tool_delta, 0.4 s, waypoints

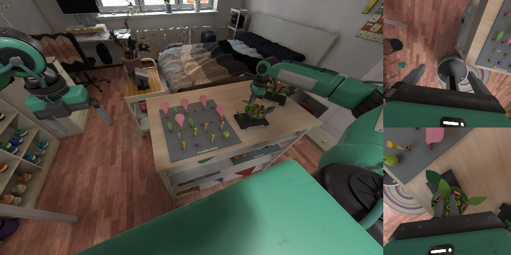R 344 467 581, 0 100 0, 13 0 99, 10. L -330 306 264, 0 100 0, 93 0 36, 110. Base. Camera 1448, 1 76 65, 100 -1 0

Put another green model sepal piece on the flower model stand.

R499500503500500499497 L500500500500500500500 B500500500
